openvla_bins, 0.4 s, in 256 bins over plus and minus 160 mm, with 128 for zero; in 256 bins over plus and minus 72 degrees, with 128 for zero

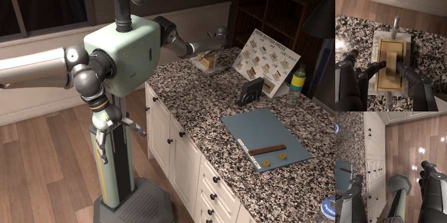R -145 107 1029, 38 82 43, -84 50 -22, 126, tips 0 -75 145, 23 74 147, 0 74 147, -23 74 147. L 279 -404 2207, -26 42 87, 84 -34 42, 18, tips 0 19 145, 23 -78 145, 0 -17 146, -23 -78 145. Base. Camera 1187, 1 -77 -63

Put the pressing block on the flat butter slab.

128 128 128 128 128 128 255 128 128 128 128 128 128 128 128 128 128 128 128 128 128 128 128 128 128 248 128 170 126 128 130 129 128 93 128 128 131 129 128 128 128
